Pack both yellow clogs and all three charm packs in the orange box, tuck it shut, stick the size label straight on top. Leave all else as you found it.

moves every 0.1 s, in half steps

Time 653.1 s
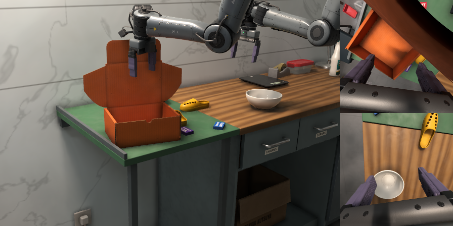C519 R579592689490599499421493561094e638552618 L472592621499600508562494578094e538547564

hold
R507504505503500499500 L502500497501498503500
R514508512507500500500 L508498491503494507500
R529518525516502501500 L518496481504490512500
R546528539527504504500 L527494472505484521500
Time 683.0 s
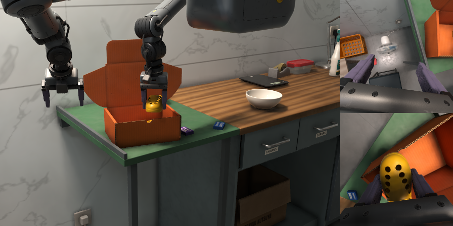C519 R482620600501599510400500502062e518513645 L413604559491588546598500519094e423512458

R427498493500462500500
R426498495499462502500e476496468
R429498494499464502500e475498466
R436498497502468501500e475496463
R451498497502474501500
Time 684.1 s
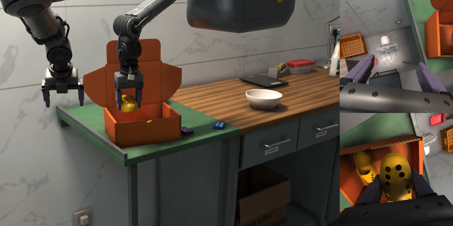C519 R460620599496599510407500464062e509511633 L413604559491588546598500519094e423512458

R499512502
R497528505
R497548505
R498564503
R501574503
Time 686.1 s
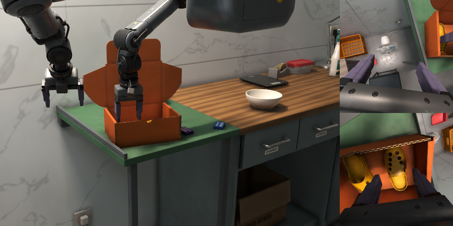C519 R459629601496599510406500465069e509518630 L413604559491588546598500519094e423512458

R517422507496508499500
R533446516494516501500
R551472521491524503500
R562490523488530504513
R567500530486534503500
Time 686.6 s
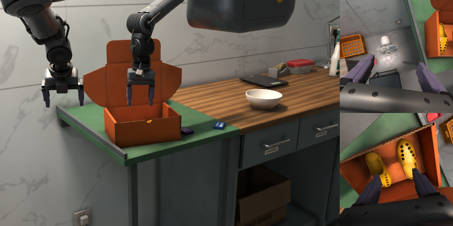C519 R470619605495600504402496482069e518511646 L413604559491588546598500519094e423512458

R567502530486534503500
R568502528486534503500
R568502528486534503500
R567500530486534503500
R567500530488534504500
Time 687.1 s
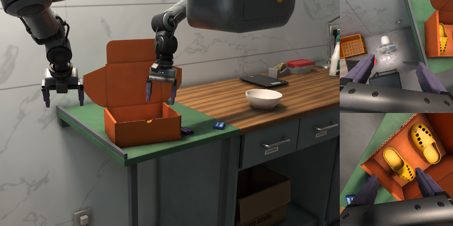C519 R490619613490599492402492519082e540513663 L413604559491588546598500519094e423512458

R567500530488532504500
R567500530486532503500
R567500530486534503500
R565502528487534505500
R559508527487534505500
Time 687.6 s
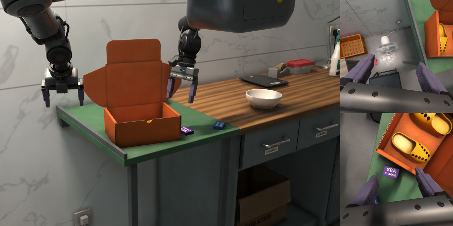C519 R509619621482597484414492550082e569515673 L413604559491588546598500519094e423512458

R552516524486534503500
R536530518486532503500
R525544510488532504500
R511556505488532504500
R502560501488530504500
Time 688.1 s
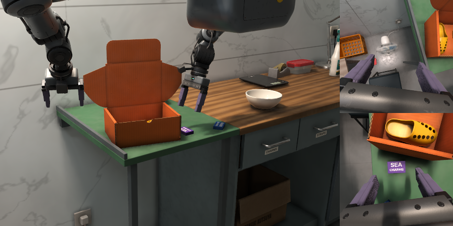C519 R516630624474594479433498575082e587521672 L413604559491588546598500519094e423512458

R498548499491522503500
R498530499496514502500
R499514502499506502500
hold
hold
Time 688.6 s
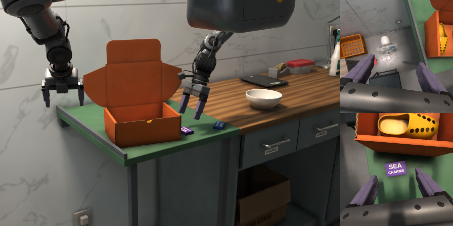C519 R516636624470593478440500580082e589526671 L413604559491588546598500519094e423512458

hold
R496512495
R491528492
R487548486500502500500
R486560485500502500465
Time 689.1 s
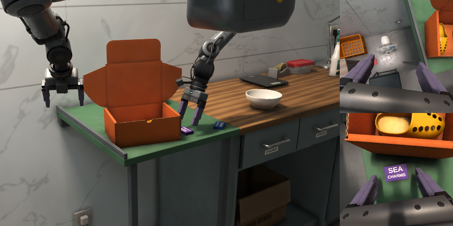C519 R514642623470593478441500581082e585530669 L413604559491588546598500519094e423512458

R487552486
R491534492
R495516497
R500506500
hold
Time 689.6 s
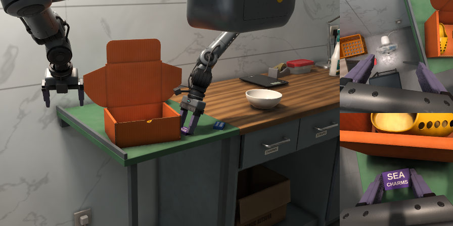C519 R512650620470593478441500581058e581535667 L413604559491588546598500519094e423512458

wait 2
R500498500
R500482500
R500462500500502500500
R501436503500504500500e515460517
R499414502500506500500
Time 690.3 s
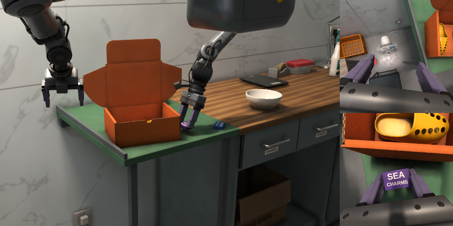C519 R512644620470593479442500581057e583531669 L413604559491588546598500519094e423512458

R499400502500510500500
R498402496498512499500
R484424477498510499500
R465452456500510500500
R440478446500512500500
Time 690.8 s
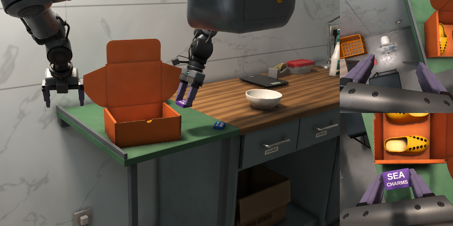C519 R509620616468593482451500587057e583522672 L413604559491588546598500519094e424512458

R421494450500512500500
R406500459500512500500e390516480
R402500469500512500500
R403500474500510500500
R412500476500510500500
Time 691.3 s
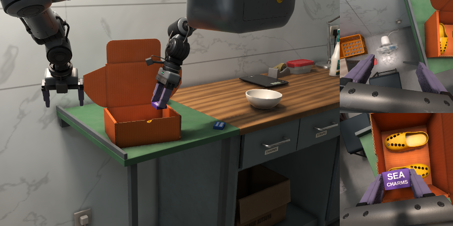C519 R484619606466593485461500592057e556526667 L413604559491588546598501519094e423512458

R433500480
R459500489500504500500
R483500496
R496500499
hold
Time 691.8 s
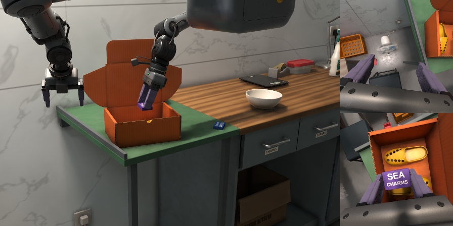C519 R473619603466593487464500593057e547528662 L413604559491588546598500519094e423512458

hold
R502520501
R502544501
R502570501
R500588500
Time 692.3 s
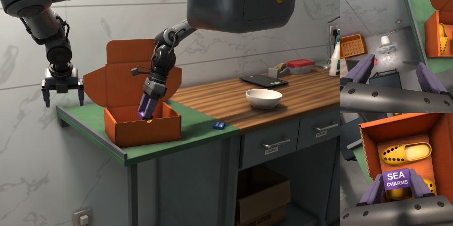C519 R473631604466593487464500593057e547532661 L413604559491588546598500519094e424512458

R501594498
R500590500
R502568501
R502540501502502501510
R499518502
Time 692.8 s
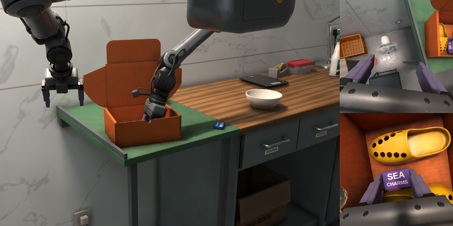C519 R474649603466593487465500594057e546543655 L413604559491588546598500519094e423512458

hold
hold
hold
hold
R500498500
R500486500
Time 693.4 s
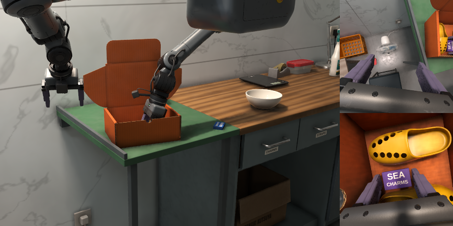C519 R474649603466593487465500594067e546543654 L413604559491588546598500519094e424512458

R500470500
R500442500e500466522
R502420501
R501406503
R504406501
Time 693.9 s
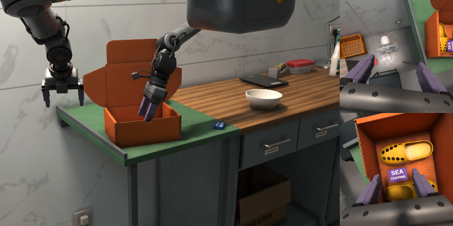C519 R474629604465593487465500594067e547534660 L413604559491588546598500519094e424512458

R519420508498504499500
R539442517498510499515
R565468528501516498500
R584488534501520498500
R591502537498522499500
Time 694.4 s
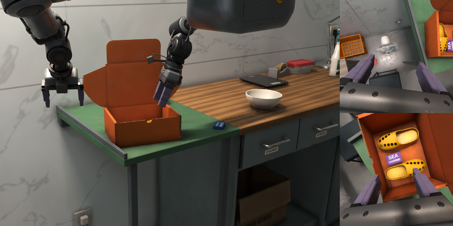C519 R490618610465593492478500597079e560527668 L413604559491588546598500519094e424512458

R594506541498522499500e596490523
R594512541501522498500
R592516539501522498500
R593524538498524499500
R590528538500524500500
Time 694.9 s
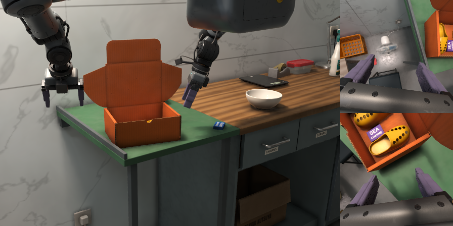C519 R516622621464593499500501600082e588526671 L413604559491588546598500519094e424512458

R590532538501522498500
R590534538501522498500
R589534540500522500500
R590534538500522500500
R584532537500522500500
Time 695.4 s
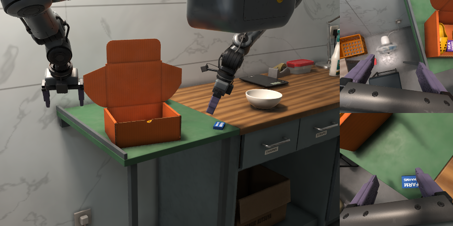C519 R541632631466594507521500598082e615522665 L413604559491588546598500519094e424512458

R578530532500520500500
R556522524500514500500
R536512515500510500500
R514506507
hold
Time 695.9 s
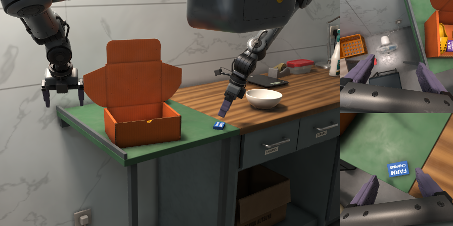C519 R552636635467594511531500595082e625519660 L413604559491588546598500519094e423512458

hold
hold
R497512501e484504509
R492528504e473516511
R486548510
R484560509500500500468
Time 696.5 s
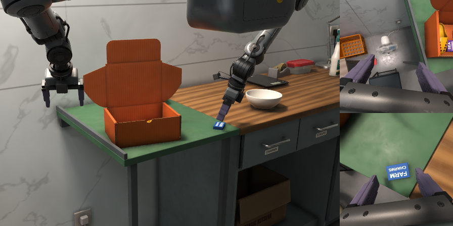C519 R550640636467594510531500595082e620523662 L413604559491588546598500519094e423512458

R484552509
R489536505
R495516504
R499504502
hold
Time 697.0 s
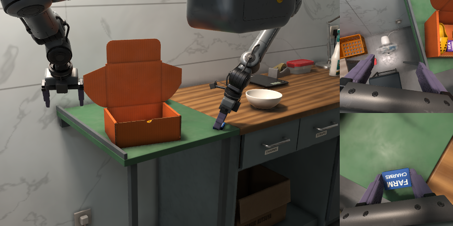C519 R548650638467594510531500595058e614529663 L413604559491588546598500519094e423512458

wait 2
R501498498
R501484498
R497466498
R479450492501494498500
R458440480500486500500
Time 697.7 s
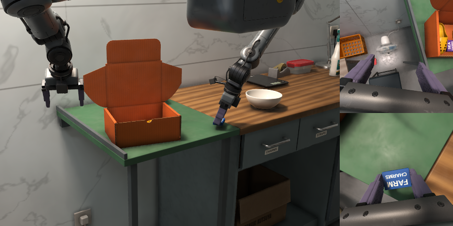C519 R546644637467594510529500596058e616525663 L413604559491588546598500519094e424512458

R437436471500482500500
R427438464498480499500e454492521
R423442464500478500500e435496523
R423446464500478500500
R421452462500478500500
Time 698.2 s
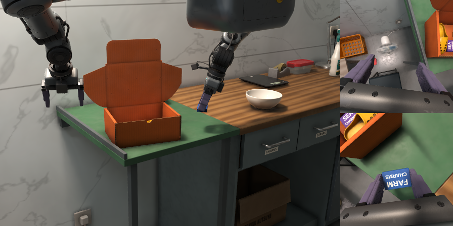C519 R529628629466594504512500599058e604523669 L413604559491588546598500519094e423512458

R418460460500478500500
R415470458498478499500
R412478458498478499500
R409488456500478500500
R410496454500478500500e387504487
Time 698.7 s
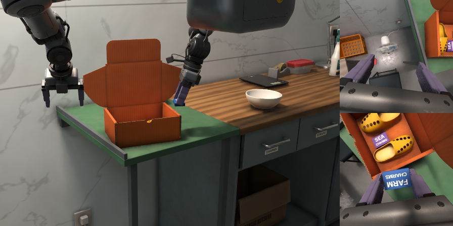C519 R503619617466594496489500599058e576526671 L413604559491588546598500519094e423512458

R407498455500478500500e391506478
R408498458500478500500e400506472
R413500457500478500500
R420500461500480500500
R442500472500486500500
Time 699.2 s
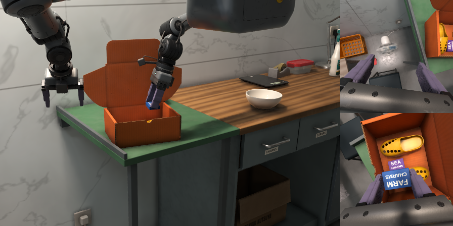C519 R480619606468594490470500595058e549527664 L413604559491588546598501519094e423512458

R464498482500492500500
R486500493
R497500498
hold
hold
R502518501
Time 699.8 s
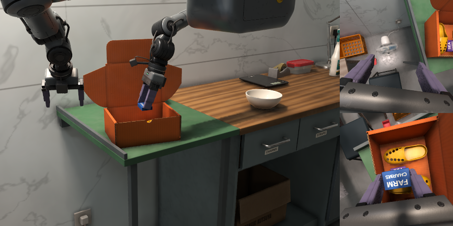C519 R473619603468594488465500594058e545527662 L413604559491588546598500519094e423512458

R502540501500498500500
R500562500
R499578502
R500586500
R501580498
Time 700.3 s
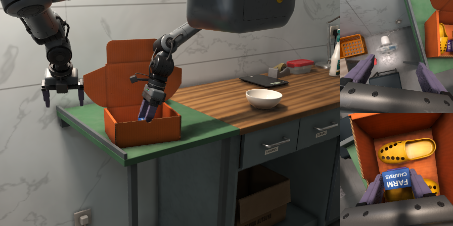C519 R473634604469594488464500593058e545536657 L413604559491588546598500519094e423512458

R502560501
R500534500501500503510
R500516500501500503509
R502504501500500500500
hold
